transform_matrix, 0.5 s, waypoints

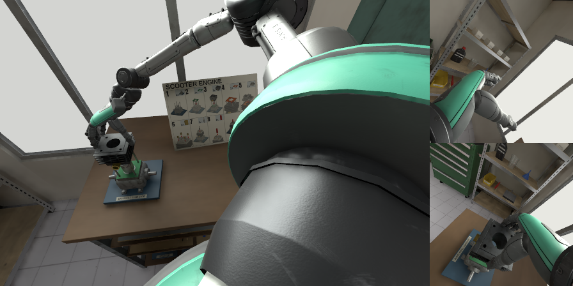R 524 -183 231, -7 15 -99, 72 69 5, 87, tips 15 -6 125, 21 97 125, 4 96 126, -12 96 122, -27 88 110. L 403 386 519, 63 -77 -10, -78 -61 -14, 96, tips 15 12 123, 21 -106 124, 4 -106 125, -13 -107 122, -28 -104 102. Base. Head -54 48. Camera 48 -65 643, 39 -55 -74, -81 -58 0
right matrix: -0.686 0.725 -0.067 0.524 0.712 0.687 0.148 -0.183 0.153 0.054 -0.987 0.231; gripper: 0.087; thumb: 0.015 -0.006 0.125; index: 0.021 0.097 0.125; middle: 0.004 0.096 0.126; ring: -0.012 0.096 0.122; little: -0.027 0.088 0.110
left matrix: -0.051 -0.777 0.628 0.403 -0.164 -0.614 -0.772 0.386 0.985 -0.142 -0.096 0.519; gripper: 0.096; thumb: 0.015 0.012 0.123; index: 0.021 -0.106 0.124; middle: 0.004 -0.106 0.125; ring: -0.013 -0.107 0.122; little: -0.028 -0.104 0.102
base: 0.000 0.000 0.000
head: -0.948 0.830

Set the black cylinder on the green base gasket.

right matrix: -0.686 0.724 -0.065 0.524 0.711 0.687 0.147 -0.184 0.151 0.055 -0.987 0.222; gripper: 0.073; thumb: 0.018 0.064 0.115; index: 0.020 0.061 0.124; middle: 0.005 0.076 0.124; ring: -0.012 0.089 0.122; little: -0.028 0.091 0.109
left matrix: -0.051 -0.775 0.630 0.401 -0.163 -0.616 -0.771 0.387 0.985 -0.141 -0.095 0.519
base: -0.001 0.000 0.000
